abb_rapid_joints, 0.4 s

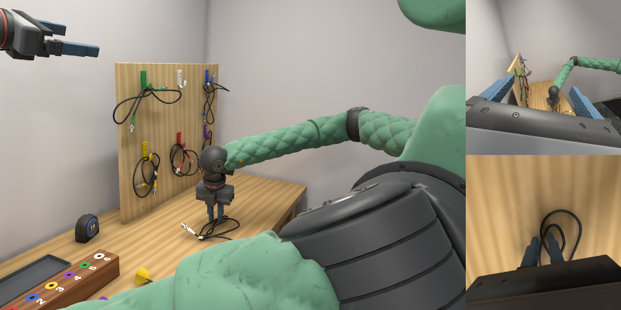R joints 88 42 -101 110 -104 85 131, 740 -172 21, 9 -17 -98, -88 -47 0, 19. L joints 54 40 -8 110 -65 70 -40, 709 245 537, 18 -98 -7, -94 -15 -31, 110. Torso joints 584. Base. Camera -21 514 522, 69 -67 -27, -69 -72 5
T_ROB_R: MoveAbsJ [88.4,42.2,-101.5,109.6,-104.3,85.4,131.3], vmax, fine, tool0;
T_ROB_R: g_MoveTo 19.4;
T_ROB_L: MoveAbsJ [53.9,40.4,-8.2,110.3,-64.7,70.5,-39.9], vmax, fine, tool0;
T_ROB_L: g_MoveTo 110.0;
Set_torso [584.0];
Set_base [0.0,0.0,0.0];

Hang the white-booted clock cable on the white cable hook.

T_ROB_R: MoveAbsJ [87.3,42.0,-100.7,108.6,-103.0,85.3,137.3], vmax, fine, tool0;
T_ROB_L: MoveAbsJ [53.8,40.4,-8.1,110.3,-64.7,70.5,-39.9], vmax, fine, tool0;
Set_torso [584.9];
